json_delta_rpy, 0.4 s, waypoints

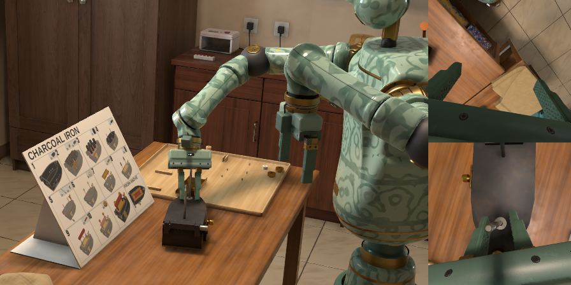R 532 -18 868, -7 48 -87, 99 17 2, 29. L 315 363 1117, -1 -1 -100, -30 96 -1, 110. Base. Camera 499 1714 1635, -1 -94 -33, -100 -1 6

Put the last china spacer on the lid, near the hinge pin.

{"right": {"position": {"x": -1.3, "y": -2.1, "z": 72.2}, "rotation": {"roll": 0.0, "pitch": -0.1, "yaw": 0.4}}, "left": {"position": {"x": -0.1, "y": -0.1, "z": 0.1}}, "base": {"forward": 0.1, "left": 0.0, "turn_left": 0.0}}
